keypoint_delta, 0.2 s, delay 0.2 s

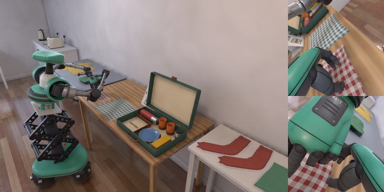R -471 883 1895, -4 100 -2, -62 0 79, 44, tips 15 17 125, 24 76 125, 6 77 126, -10 40 66, -21 39 59. L -541 883 1834, 4 100 2, -61 1 79, 43, tips 15 -18 124, 23 -76 125, 6 -76 126, -10 -40 66, -21 -39 60. Base. Camera 973, 0 47 88, 100 1 0

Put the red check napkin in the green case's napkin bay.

R496539501501501495499500505t500500500i500500501m500500500r500500499l500500500 L494539503499500504502500495t500500500i500500500m500500500r500500500l500500499 B500500500
